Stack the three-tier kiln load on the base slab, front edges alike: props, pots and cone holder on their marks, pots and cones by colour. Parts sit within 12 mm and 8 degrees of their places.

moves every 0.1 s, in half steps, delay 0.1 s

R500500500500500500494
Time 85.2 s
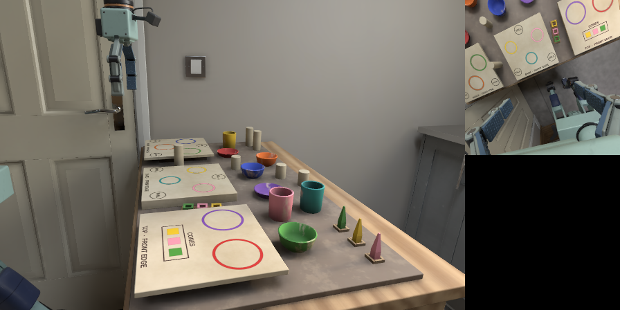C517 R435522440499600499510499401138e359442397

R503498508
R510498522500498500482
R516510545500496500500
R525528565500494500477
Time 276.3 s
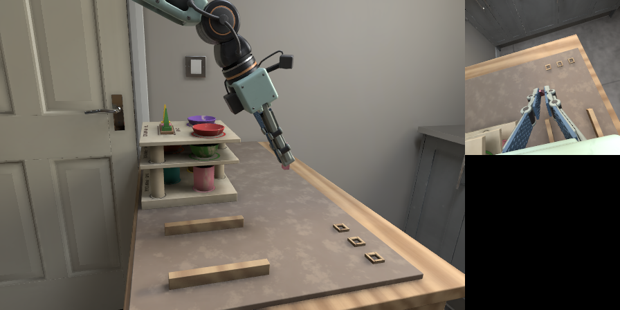C517 R525546402548587512524500403012e413458368

R416462558
R416460558
R418460559
R418462559
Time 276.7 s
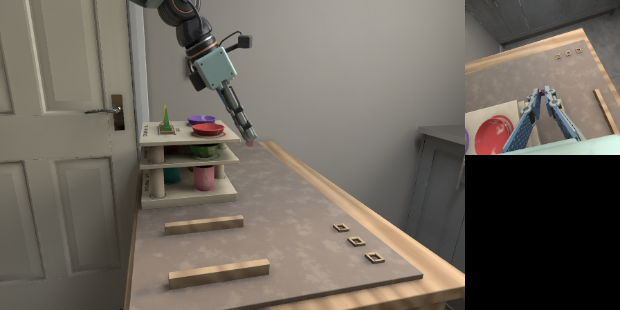C517 R506538414548587512524500403012e398450370

R416462558
R416462558
R418462559
R416462558
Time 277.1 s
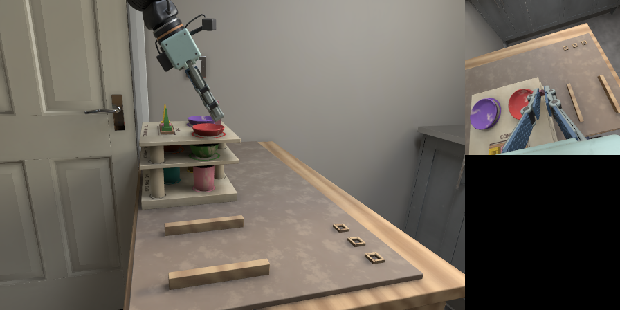C517 R488529427548587511524500403012e386446369

R416460558
R418460557
R418464559
R418478559
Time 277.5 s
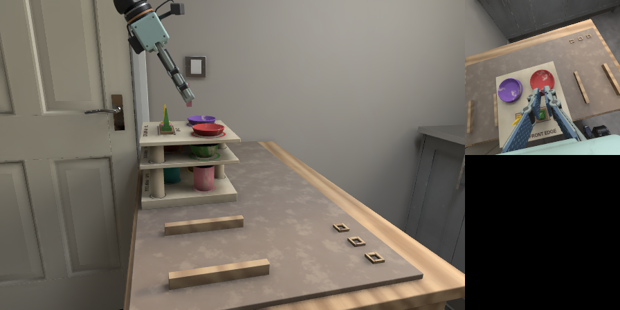C517 R470520440548587511523500403012e378444367

R422498554
R446534536
R471564520
R489570508
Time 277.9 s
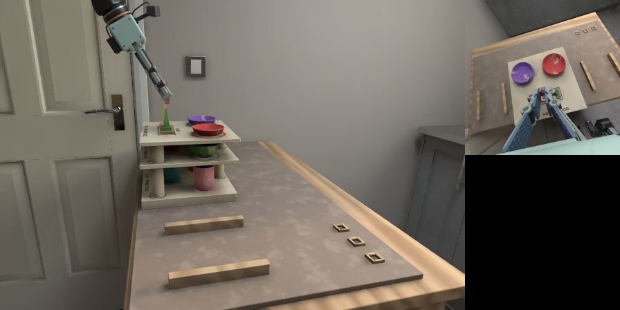C517 R456523449548587511523499403012e375444368

R496560503
R500532500
R501510498
hold
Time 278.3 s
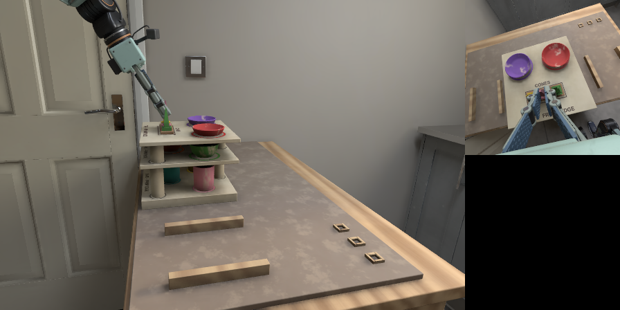C517 R455533450548587511524500403012e376445371

hold
hold
R498510499
R497518496501500498500
R499518497
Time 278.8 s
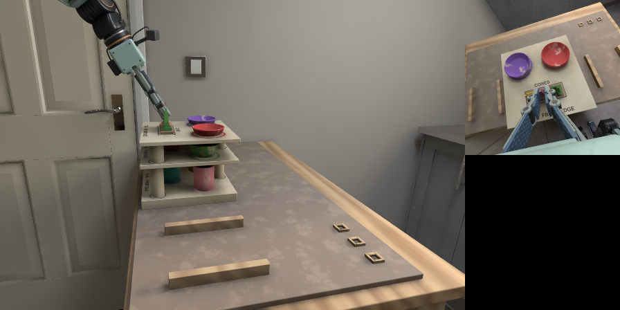C517 R455535449548587511524500403012e376445371

R500512500
R500508500
hold
hold
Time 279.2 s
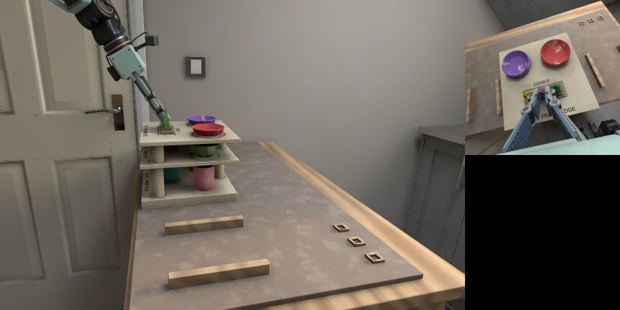C517 R454537449549587512524500403012e376445371

hold
R500500500500500500510
R500500500500500500507
hold
hold
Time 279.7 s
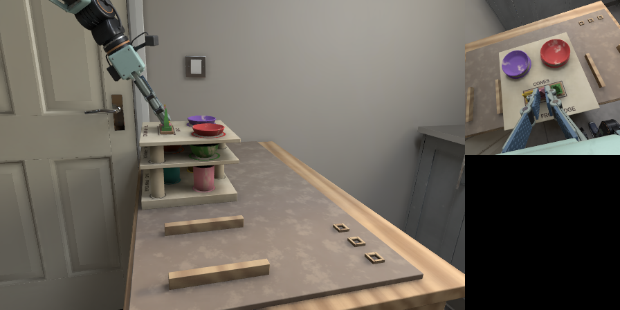C517 R454537449549587512524500403018e376445371

hold
hold
R490482498
R478462494
R468444492
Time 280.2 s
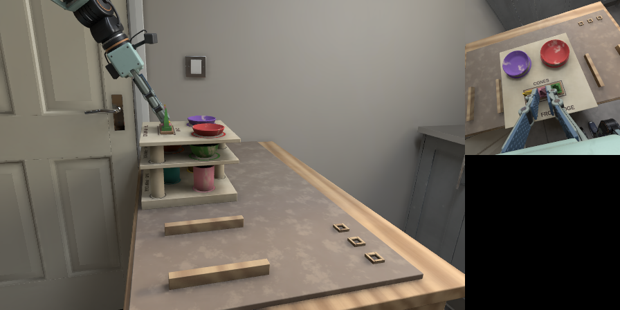C517 R453535449549587512524500403019e376444370

R467442491
R478462494499500502500
hold
hold
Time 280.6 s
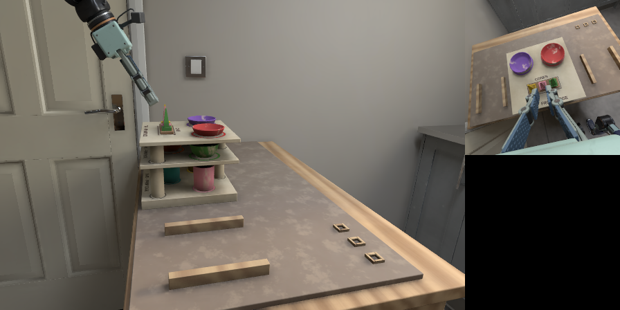C517 R447525447548587512524500403019e372443364

R494498499499500502515
R477488493498500508500
R460482490498500514533
R454484490495500520500
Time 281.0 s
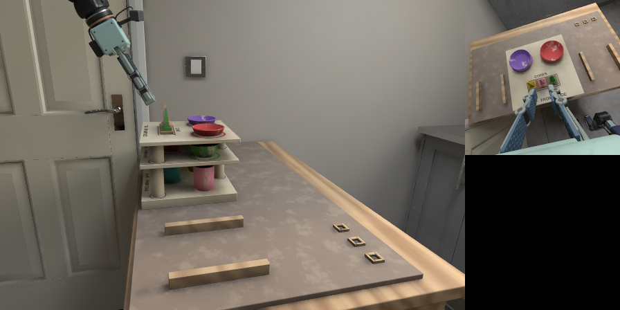C517 R444523447544589511524500403036e372442364

R456490491494500522528
R459494490494500522500
R462494491494500517521
R470496493496500514500
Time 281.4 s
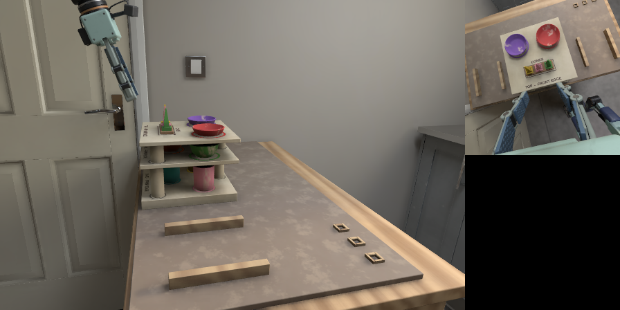C517 R435521444531595507524500403074e371442362

R480498495497500512500
R491500496
hold
R500500500
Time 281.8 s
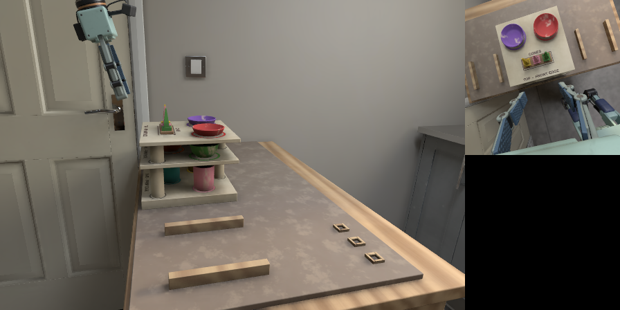C517 R431521443525597506524500403080e371442363

hold
hold
hold
hold
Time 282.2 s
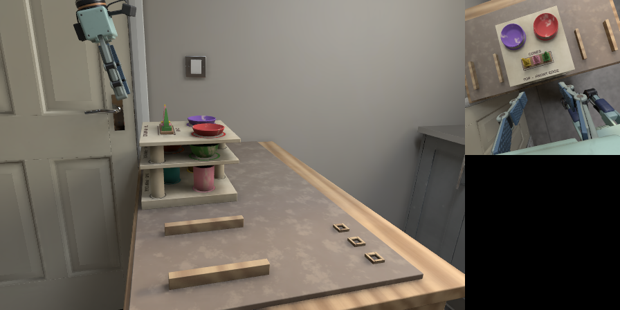C517 R431521443525597506524500403080e371442363

hold
hold
hold
hold
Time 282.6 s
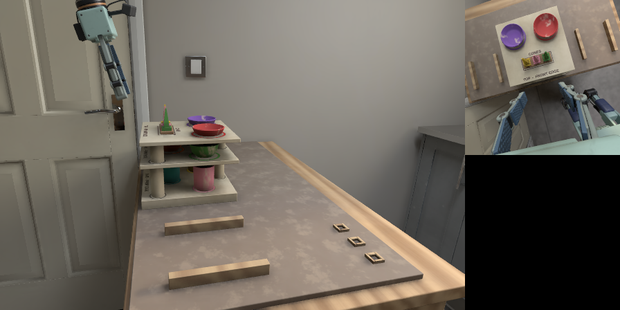C517 R431521443525597506524500403080e371442363

done
